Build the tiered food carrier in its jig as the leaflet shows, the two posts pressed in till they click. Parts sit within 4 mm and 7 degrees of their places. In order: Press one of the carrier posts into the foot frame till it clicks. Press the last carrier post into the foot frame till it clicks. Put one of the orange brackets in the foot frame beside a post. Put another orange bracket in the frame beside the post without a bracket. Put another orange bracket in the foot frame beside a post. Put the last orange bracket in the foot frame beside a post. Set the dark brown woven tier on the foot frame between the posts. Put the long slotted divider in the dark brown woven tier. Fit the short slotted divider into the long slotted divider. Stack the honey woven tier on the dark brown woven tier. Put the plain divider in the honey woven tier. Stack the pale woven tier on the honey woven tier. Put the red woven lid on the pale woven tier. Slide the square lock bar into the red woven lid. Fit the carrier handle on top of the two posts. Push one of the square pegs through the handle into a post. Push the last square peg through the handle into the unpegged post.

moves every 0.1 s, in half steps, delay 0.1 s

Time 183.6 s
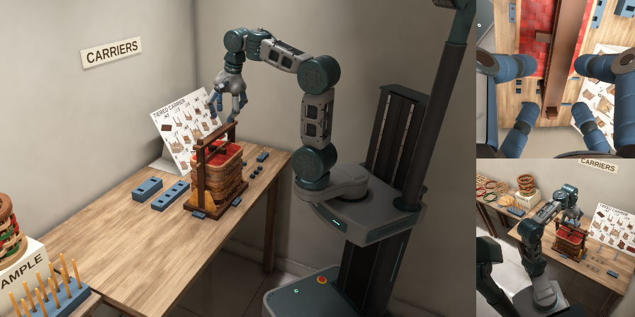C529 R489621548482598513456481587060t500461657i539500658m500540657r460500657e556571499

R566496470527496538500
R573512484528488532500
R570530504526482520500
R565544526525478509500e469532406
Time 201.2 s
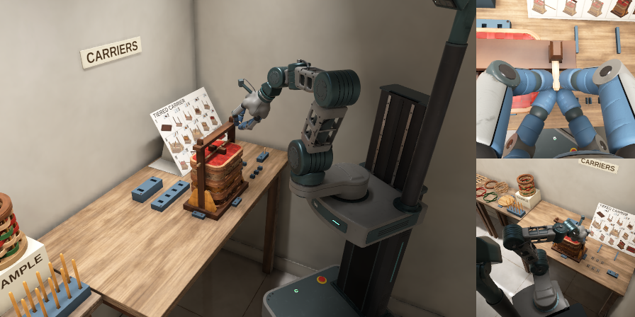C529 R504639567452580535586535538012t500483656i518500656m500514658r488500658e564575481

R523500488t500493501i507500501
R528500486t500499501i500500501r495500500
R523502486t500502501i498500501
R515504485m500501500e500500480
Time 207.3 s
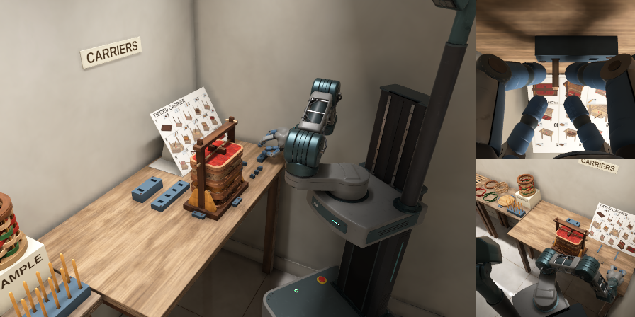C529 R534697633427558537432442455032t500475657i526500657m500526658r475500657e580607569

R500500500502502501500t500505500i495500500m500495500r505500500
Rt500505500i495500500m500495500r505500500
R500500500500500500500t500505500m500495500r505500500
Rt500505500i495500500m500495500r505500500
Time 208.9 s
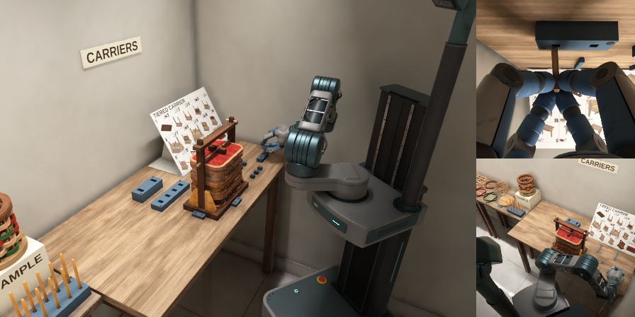C529 R534692633427558538431443456004t500487656i515500657m500509657r491500657e580605567

R486424472481510505500
R482412457471516507500
R478408449464522508500
R475406443457526509500
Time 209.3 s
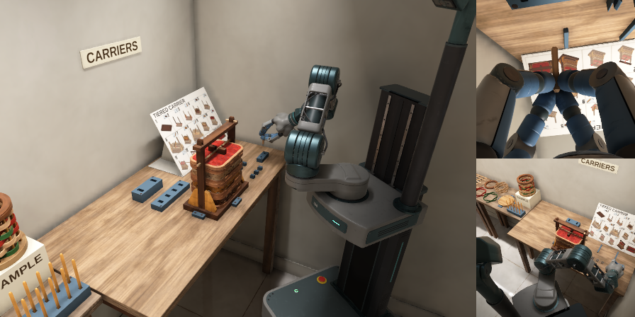C529 R531676626429561535430434472004t500487656i515500657m500509657r491500657e575593558

R472408438450530509500
R470414433446534509500
R470418428446540509500
R471422422448544510500
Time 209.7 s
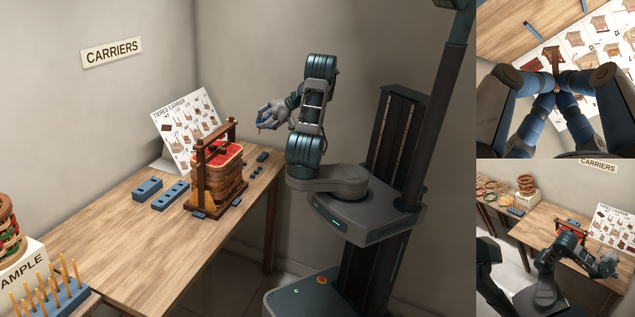C529 R525657613432567529433427514004t500487656i515500657m500509657r491500657e567579541

R470428417448546510500
R468436412450548511500
R468442408452550510500
R467450401454554511500
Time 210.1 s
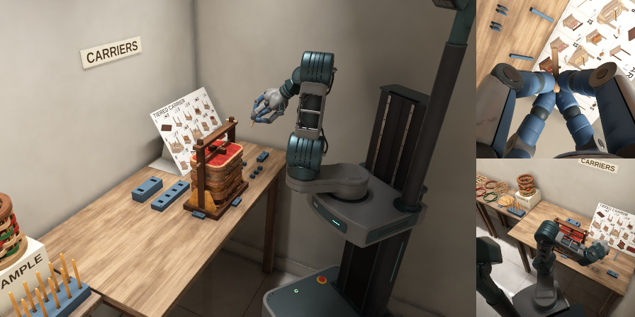C529 R519643595437573527452436560004t500487656i515500657m500509657r491500657e559572520

R466458398456556511500
R464466397458556512500
R461474398460558511500
R460482397461558514500
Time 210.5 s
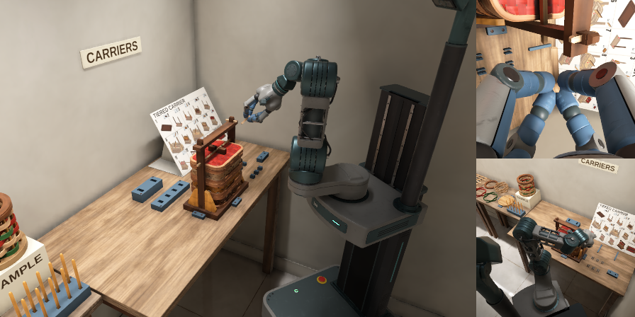C529 R512634574442576529489457590004t500487656i515500657m500509657r491500657e555573493

R459490395461558516500
R459496395460558517500
R459502395459558519500
R459506395458560521500
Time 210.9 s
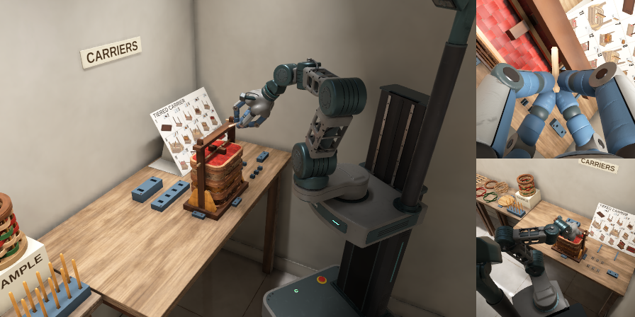C529 R502633552446578531532486594004t500487656i515500657m500509657r491500657e566577471

R460510397457558523500
R459512399457558523500
R458514401458558521500
R461512409462554518500
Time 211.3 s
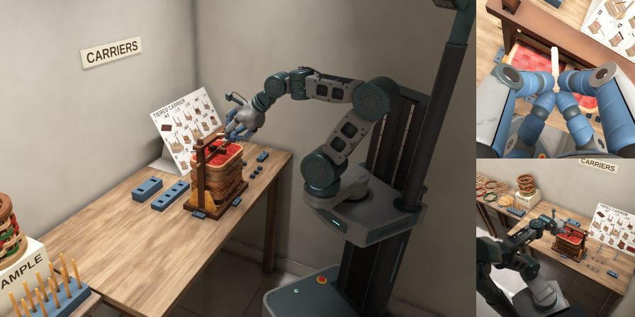C529 R493635529445579529568521571004t500487656i515500657m500509657r491500657e588578471

R466512422466546513500
R473510447476534509500
R479508467484522506500
R489506484492512503500
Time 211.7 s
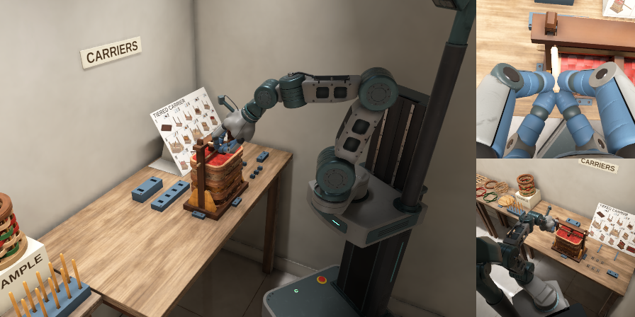C529 R487637515447580528582539542004t500487656i515500657m500509657r491500657e590574478

hold
hold
hold
R495500502498506499500
R488500503498510499500
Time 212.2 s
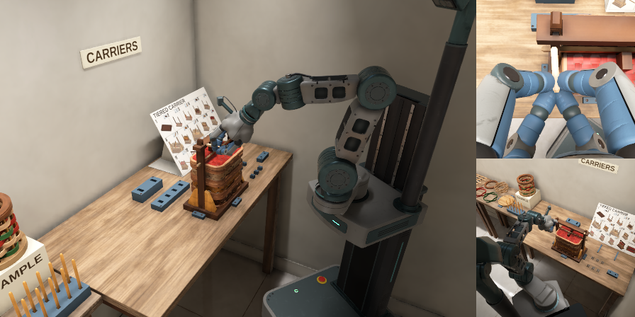C529 R486638514447580528583541538004t500487656i515500657m500509657r491500657e589573478

R485500504498508499500
R487502505
R491504507
R491508505
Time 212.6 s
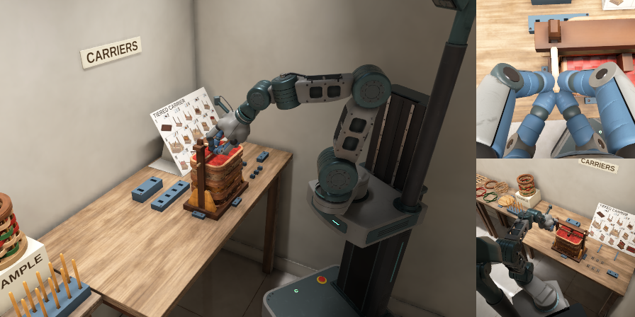C529 R483638515449581530585541533004t500487657i515500657m500509657r491500657e585572480

R491506505
R491504505
R489500506
R487500505
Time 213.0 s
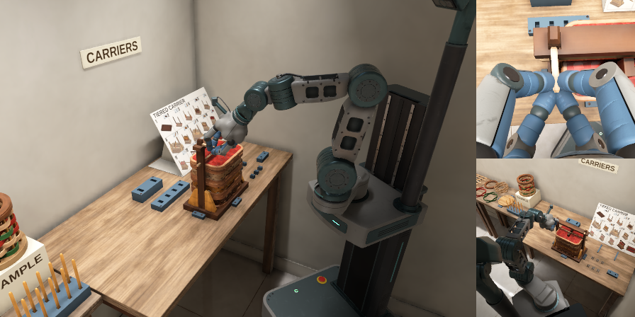C529 R481639516449581530585541533004t500487657i515500657m500509657r491500657e583572480

R486498507
R486498507
hold
R497500501i484499491
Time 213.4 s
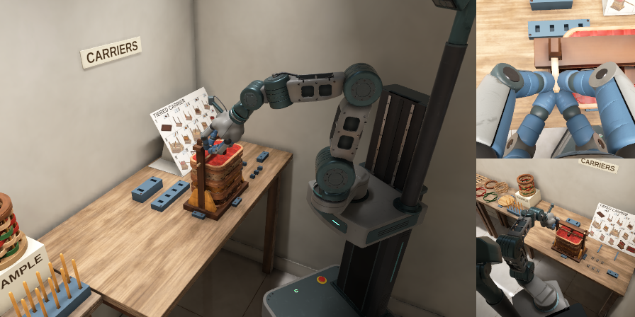C529 R478639517449581530585541533004t500487657i515500657m500509657r491500657e580572481

Ri484499491
Ri484499491
Rt500508496i488499494m500486492r514500492
R499500502t500503499i496500498m500495498r505500498
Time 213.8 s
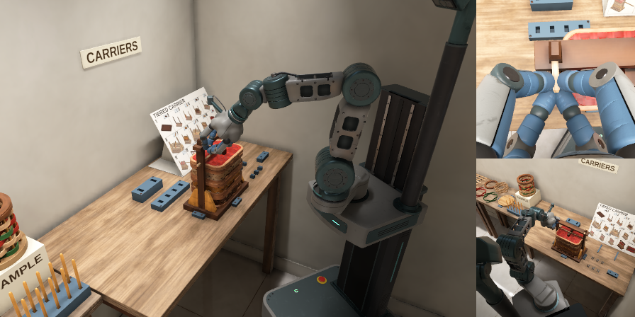C529 R478639517449581530585541533004t500487657i515500656m500509657r491500657e579572481

Rt500499500i501500500m500501500r499500500
Rt500497500i503500500m500503500r497500500
R501500498t500495499i505500499m500505499r495500499
R508500497t500490500i510500500m500512499r488500499
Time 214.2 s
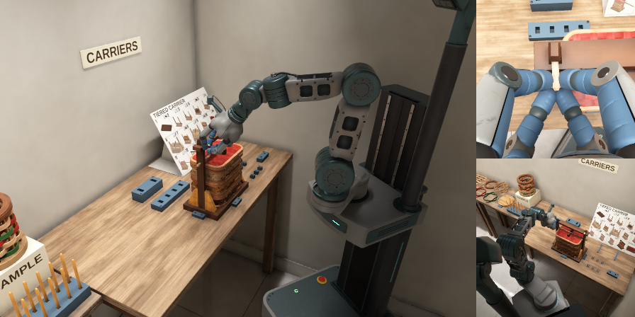C529 R478639517449581530585541533010t500484657i518500657m500512658r488500658e579572481

R514500493t500490500i510500500
R523500488t500496501i504500501r492500500
R526500485i499500500
R524502484
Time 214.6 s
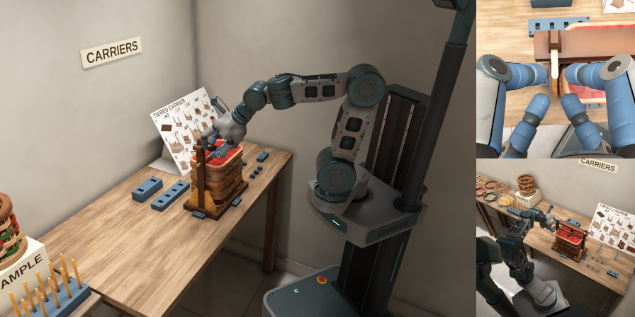C529 R481639516449581530585541533029t500475657i526500657m500523657r477500657e582572480

R516502483t500501500i498500500
R504506482
R494508480
R489506484
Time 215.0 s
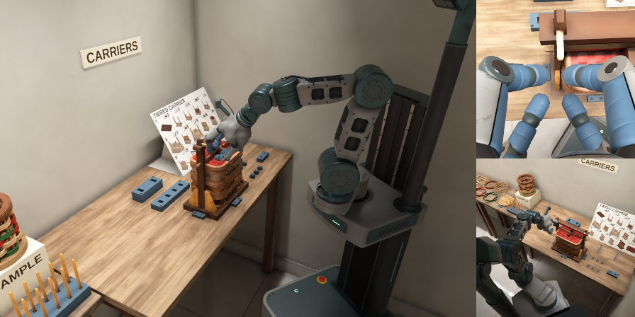C529 R484640512449581530585541533029t500476658i524500657m500524657r477500657e586572479

R492502492
R491500500
R489498506
R485498509
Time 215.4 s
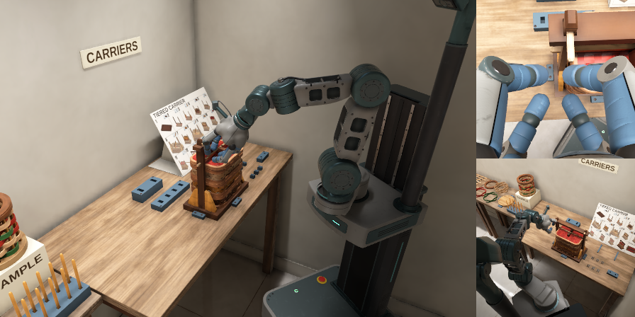C529 R482640511449581530585541533029t500476658i523500657m500524657r477500657e584572480

R485498509
R485498509
R486498507
R491498505
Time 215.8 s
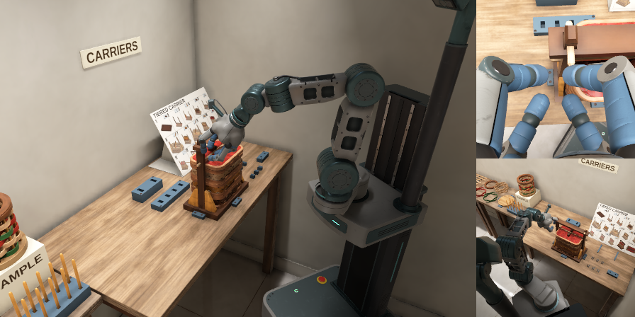C529 R479640512449581530585541533029t500476658i523500657m500524657r477500657e581572480

hold
hold
hold
R508500497t500488500i512500500m500512500r487500500
R517498492t500477500i523500500m500523500r476500500
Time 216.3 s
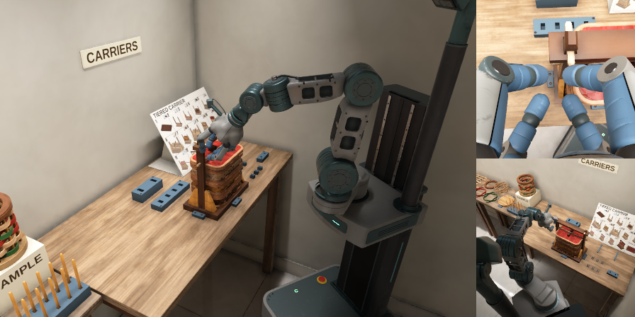C529 R478640513449581530585541533029t500476658i523500657m500524657r477500657e580572481

R525494487i522500500
R534492487
R549488502492498499500m500506500
R560484522484496497500
